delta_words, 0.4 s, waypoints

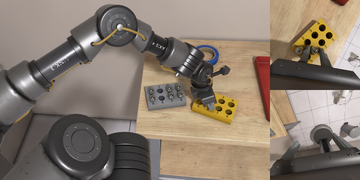R -36 553 135, 0 100 0, -12 0 -99, 110. L 225 827 560, 34 94 4, 12 0 -99, 32. Camera 882, -5 79 61, 100 6 0

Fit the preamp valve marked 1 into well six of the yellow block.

R right 0 L left 5 up 55 near 2 tipaway 0
